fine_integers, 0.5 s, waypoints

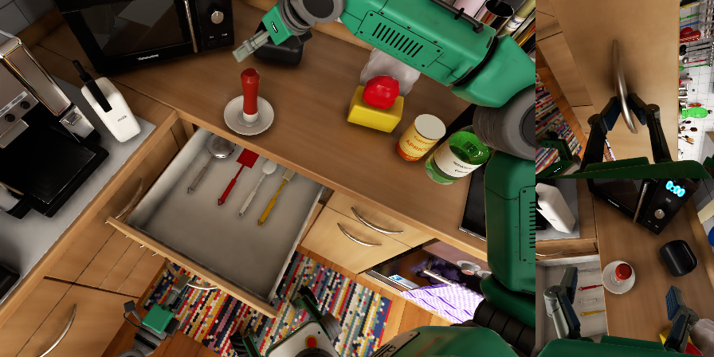R 712 -181 464, 59 12 -80, 20 -98 0, 116. L 454 201 47, 52 -83 -21, 10 -18 98, 12. Base. Camera 275 103 872, 35 -28 -89, -53 -85 5
71221,-18117,46370,-29024,-2907,-9776,11596,45410,20119,4706,17285,4912,4069,1214,0,0,0

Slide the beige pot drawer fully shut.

71374,-18241,46301,-29023,-2904,-9788,11600,45273,20416,4668,17309,4931,4067,0,-18,-1,1
